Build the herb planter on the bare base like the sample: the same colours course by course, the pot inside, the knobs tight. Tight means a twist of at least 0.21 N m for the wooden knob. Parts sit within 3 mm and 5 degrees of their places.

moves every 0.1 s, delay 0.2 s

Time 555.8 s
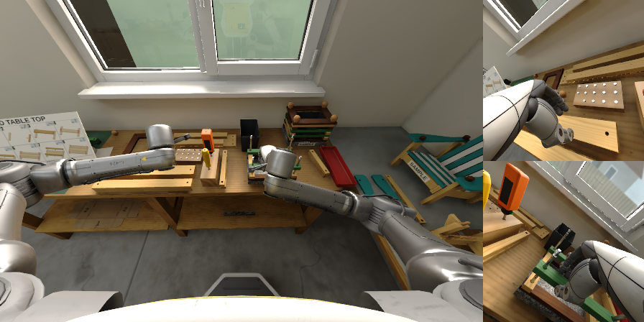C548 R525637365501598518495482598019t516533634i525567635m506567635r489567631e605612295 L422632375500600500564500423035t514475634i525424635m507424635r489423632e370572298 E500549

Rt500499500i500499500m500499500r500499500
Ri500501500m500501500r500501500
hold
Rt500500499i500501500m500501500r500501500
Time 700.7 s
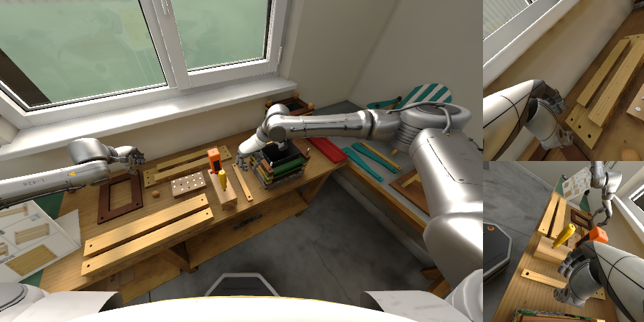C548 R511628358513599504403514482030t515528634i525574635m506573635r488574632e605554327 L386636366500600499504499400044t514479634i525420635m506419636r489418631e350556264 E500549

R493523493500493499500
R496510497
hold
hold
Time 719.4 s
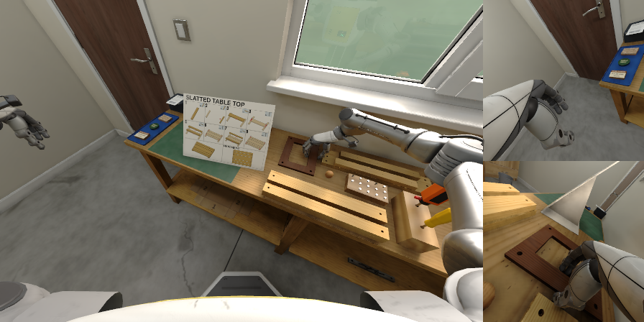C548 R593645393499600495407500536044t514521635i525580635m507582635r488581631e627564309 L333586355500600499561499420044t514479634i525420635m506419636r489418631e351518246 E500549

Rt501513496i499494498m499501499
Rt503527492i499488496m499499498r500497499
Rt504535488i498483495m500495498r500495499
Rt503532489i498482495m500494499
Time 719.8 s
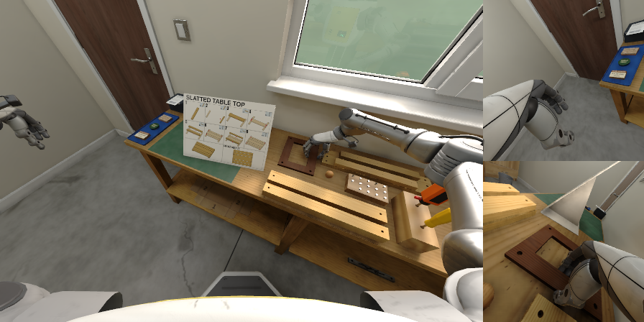C548 R593645393499600495407500536037t514524634i525577635m507577635r488575632e627565309 L333586355500600500561499420044t514479634i525420635m506419636r489418631e351518246 E500549

Rt503532489i498481495m500493499r500494498
Rt503531490m500494499
Rt503531490
Rt503531489r500495499
R501502498t502531489
R501497498t502531489e499495503
R501491498t502531489
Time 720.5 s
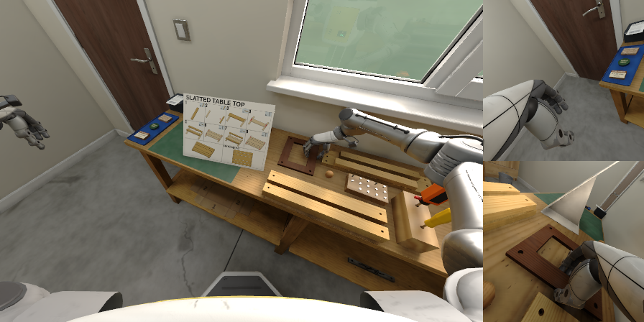C548 R593646393499600495407501536035t515526634i524577635m506577634r488576631e627565309 L333586355500600499561499420044t514479634i525420635m506419636r489418631e351518246 E500549

R501482499t502531490
R501477499t502531490
R500478498t502530490i499480495r501494498
R501483498t502531490
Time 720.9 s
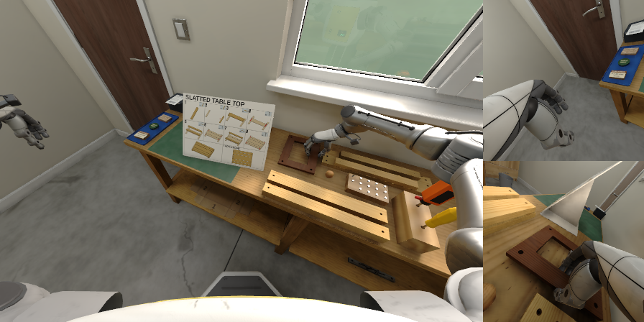C548 R593641393499600494407501536035t515527634i524578635m506578635r488576632e628561308 L333585354500600499561499420044t514479634i525420635m506419636r489418631e351518245 E500549

R500489499t502531490
Rt501531490
Rt501531490
Rt501531490
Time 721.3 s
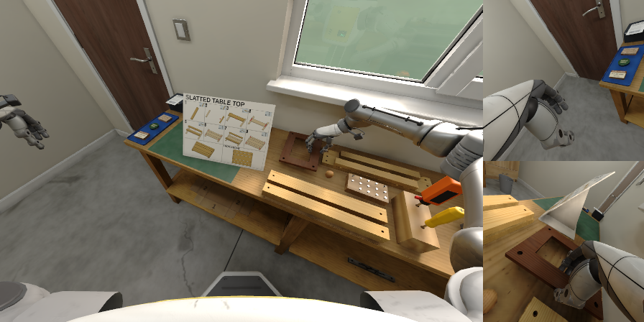C548 R593636393499600494407501536035t515527634i525577635m507577635r489576631e629558307 L333585354500600499561499420044t514479634i525420635m506419636r489418631e351518245 E500549

R500497499t501531490
R499487496500501501500t501531490
R498473493t501531490
R498458488501503500500t501531490e515473487
R498449482501506500500t501531490e519465481
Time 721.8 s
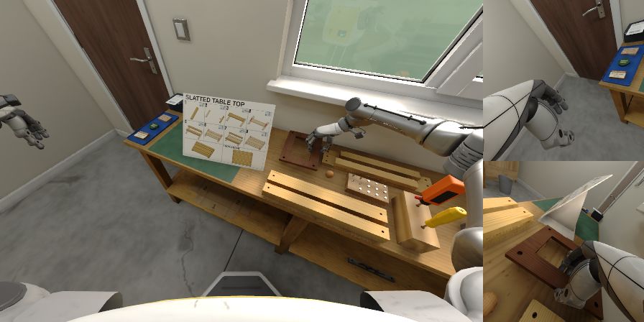C548 R593633392499600494407501537035t515527634i525577635m507577635r489576631e630557307 L333585354500600499561499420044t514479634i525420635m506419636r489418631e351518245 E500549

R500445477501509500500t501531490
R502446475501510500500t501531490
R504447474501511500500t501531490
R504446475501511501500t501531490
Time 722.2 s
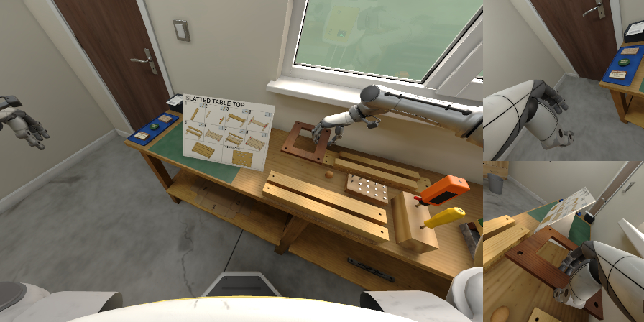C548 R592614385500600496411501545035t515527634i525577635m507577635r489576631e638544298 L333586354500600499561499420044t514479634i525420635m506419636r489418631e351518245 E500549

R505447474500511501500t501531490
R505448473500511500500t501531490
R507450471501511500500t501531490
R509452472501511500500t501531490
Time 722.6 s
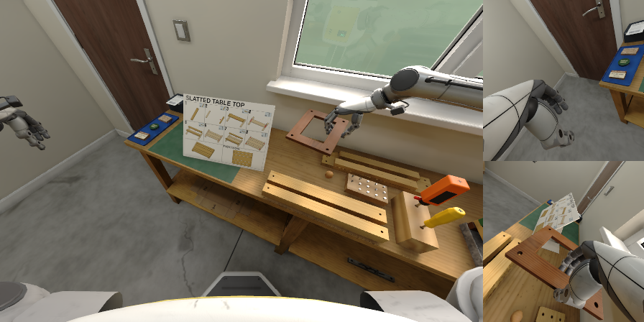C548 R594592375499600497419501559035t515527634i525577635m507577635r489576631e646531284 L333586354500600499561499420044t514479634i525420635m506419636r489418631e350518246 E500549

R513458492501512500500t501531490
R515463515501512500500t501531490e496490502
R512474525501509500500t501531490
R508482521500506500500t501531490
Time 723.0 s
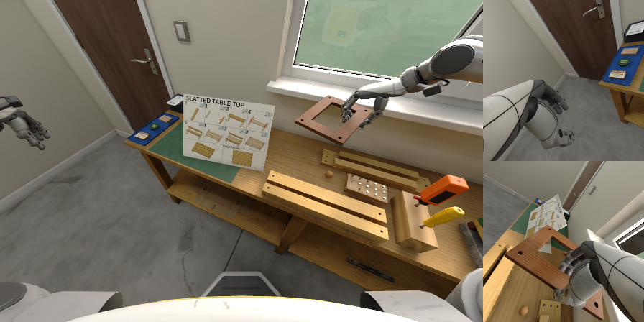C548 R598574369500600499430500571035t515527634i525577635m507577635r489576631e649522271 L333586355500600500561500420044t514479634i525420635m506419636r489418631e350518246 E500549

R504490510t501531490
Rt501531490
R500498498t501531490
R500499499501500500500t501531490
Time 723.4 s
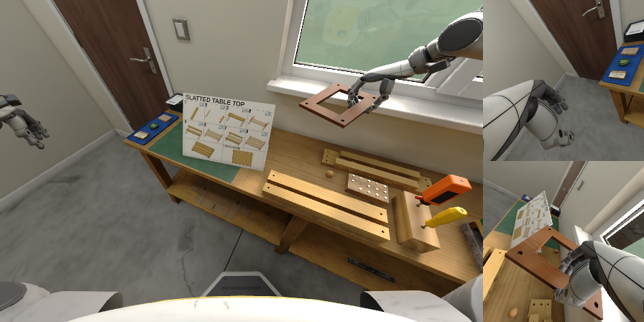C548 R601567376500600499435501576035t515527634i525577635m507577635r489576631e647520275 L333585354500600499561499420044t514479634i525420635m506419636r489418631e351518245 E500549

Rt501531490
Rt501531490 B500499499
Rt501531490m500494499 B496494492
Rt500531490 B490484478
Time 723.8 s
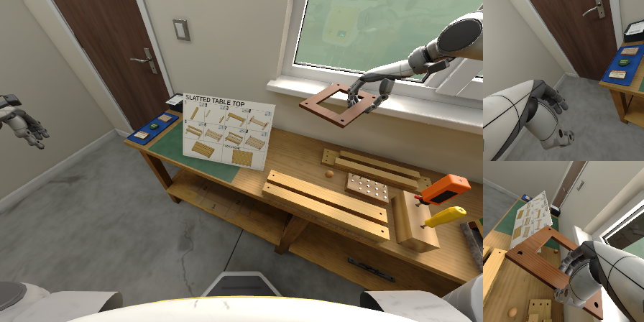C548 R601567376500600499435501576035t515527634i525577635m507577635r489576631e647520275 L333585355500600499561499420044t514479634i525420635m506419636r489418631e350518246 E500549

Rt500531490r499494499 B482472461
Rt500531489 B476461446
Rt500531489 B470454435
Rt500530490r500494498 B466449428
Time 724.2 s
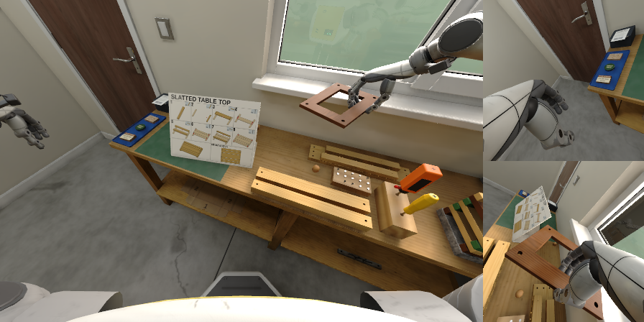C548 R602567375501600499435501576035t515527634i525577635m507577635r488576632e649519274 L334586354501600499561499420044t514479634i525420635m506419636r489418631e352517244 E500549

Rt500530490i498480494m500494498 B465448425
Rt500530490 B466449427
Rt500530490 B469454433
Rt500530490 B474460443
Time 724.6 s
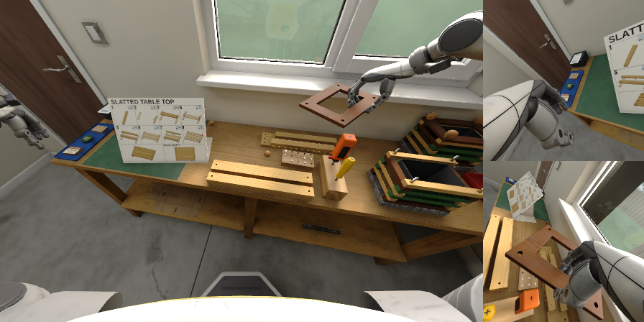C548 R601567376500600500435500576035t515527634i525577635m507577635r488576631e646520275 L333585354500600499561499420044t514479634i525420635m506419636r489418631e350518245 E500549

Rt500530490 B481470456
Rt500530490 B489481473
Rt500530490
Rt500530490
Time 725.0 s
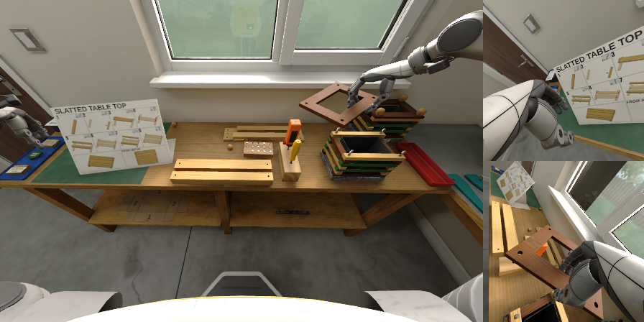C548 R600567376499600500435500576035t515527634i525577635m507577635r488576631e644520278 L332584355499600499561500420044t514479634i525420635m506419636r489418631e347518245 E500549

Rt500530490
Rt500530490
Rt500530490
Rt500530490
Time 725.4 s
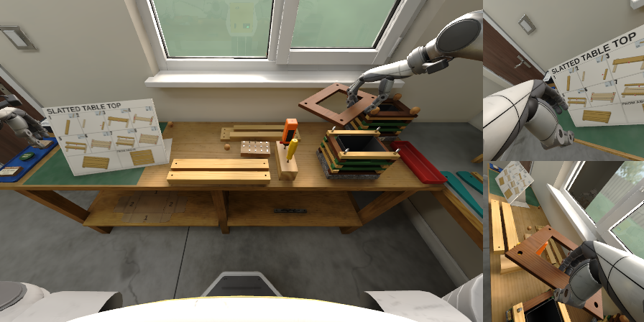C548 R601567376500600499435501576035t515527634i525577635m507577635r488576631e648520275 L333586355500600499561499420044t514479634i525420635m506419636r489418631e351518245 E500549

Rt500530490
Rt499530490
Rt499530490
Rt499530490
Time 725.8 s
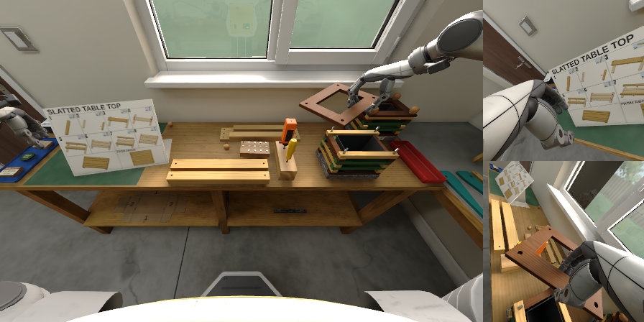C548 R601567376500600499435500576035t515527634i525577635m507577635r488576631e647520275 L333585355500600499561500420044t514479634i525420635m506419636r489418631e350518246 E500549

Rt499530490
R505503497501503501500t499530490
R511509497501507501500t499530490
R519517495500512501500t499530490
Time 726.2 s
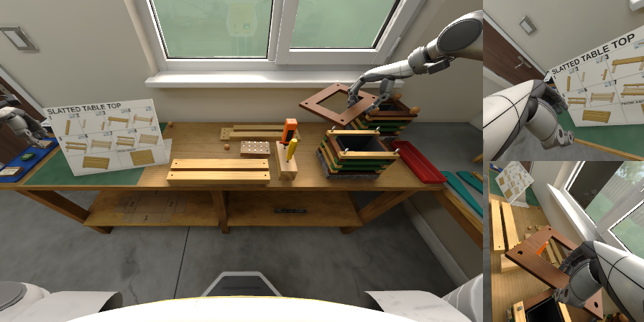C548 R601567376500600500436500577035t515527634i525577635m507577635r488576631e647520275 L333585355500600499561499420044t514479634i525420635m506419636r489418631e350518246 E500549

R526523494501516502500t499530490
R529527493501519503500t499530490
R530527493501520503500t499530490
R529527493500519502500t499530490
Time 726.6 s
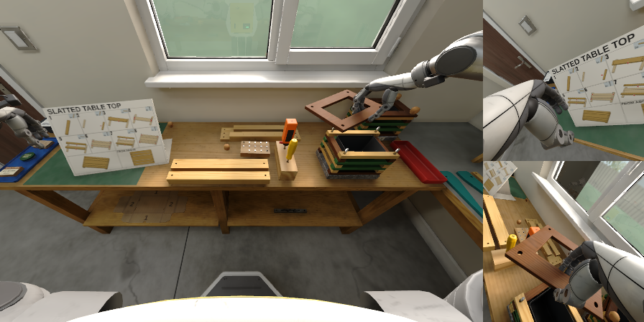C548 R610576374497600500454499589035t515527634i525577635m507577635r488576631e650521268 L333585355500600499561499420044t514479634i525420635m506419636r489418631e350518246 E500549

R528527493500519502500t499530490
R527526493501519502500t499530490
R526525494501518502500t499530490
R522520495500514502500t499530490
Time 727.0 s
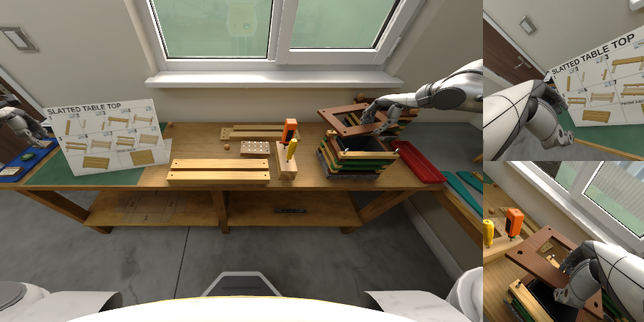C548 R622588372494600501480498598035t515527634i525577635m507577635r488576631e652522262 L333585355500600499561499420044t514479634i525420635m506419636r489418631e350518246 E500549

R516514496500510501500t499530490
R509507497500506500500t498530490
Rt498530490
Rt498530490
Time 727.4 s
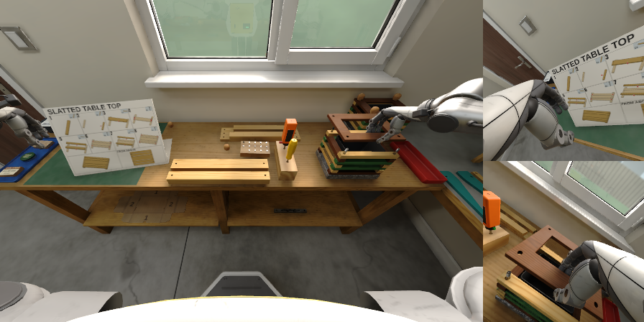C548 R628595371493600501495498600035t515527634i525577635m507577635r488576631e652523260 L333585355500600499561500420044t514479634i525420635m506419636r489418631e350518246 E500549

R500498499501500500500t498530490
Rt498530490
R500499499t498530490
R500501494t498530490
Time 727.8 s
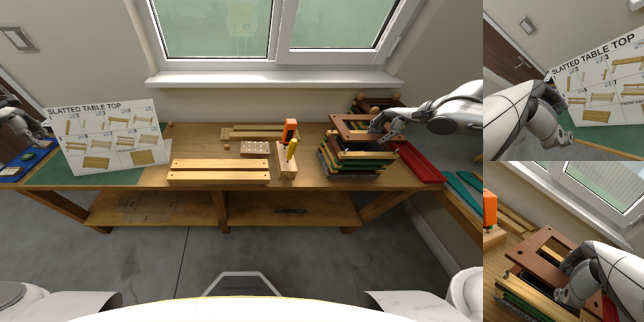C548 R629594371493600502496498600035t515527634i525577635m507577635r488576631e652523260 L333585355500600499561499420044t514479634i525420635m506419636r489418631e350518246 E500549

R500503487t498530490
R501504482t498530490
R502505481t498530490
R501507486t498530490
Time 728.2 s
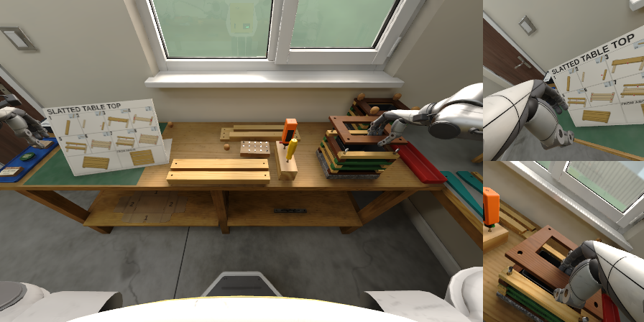C548 R629596367493600502496498600035t515527634i525577635m507577635r488576631e653522256 L333585355500600499561499420044t514479634i525420635m506419636r489418631e350518246 E500549

R501509493t498530490
R500509498t498530490
R500508500t498530490
R500505499t498530490
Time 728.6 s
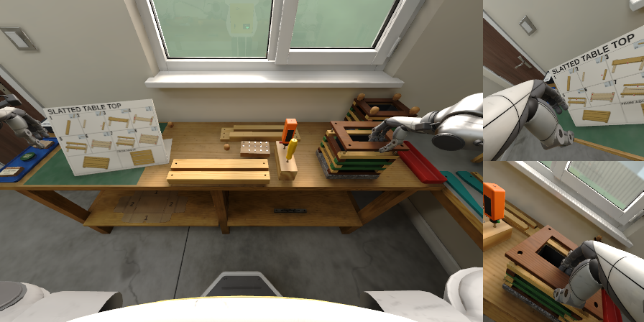C548 R629599363493600502496498600035t515527634i525577635m507577635r488576631e653522255 L333585355500600499561500420044t514479634i525420635m506419636r489418631e350518246 E500549

Rt498530490r501494499
Rt498530490
Rt497530490
Rt497530490r500494498
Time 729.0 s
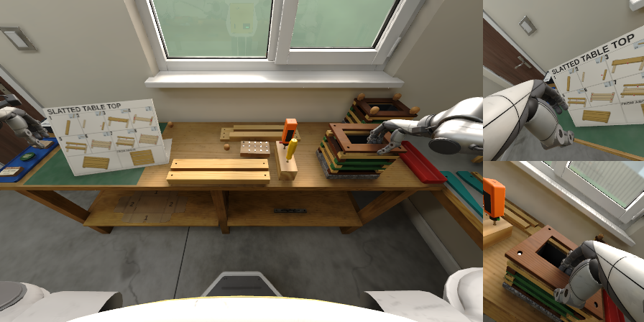C548 R629601363493600502496498600035t515527634i525577635m507577635r489576631e653523255 L333585355500600499561500420044t514479634i525420635m506419636r489418631e350518246 E500549

R501500499503500500500t497530490
R500502497506500500500t497530490
R499504496506500500500t497530490
R499506497t497530490
R502506499t497530490
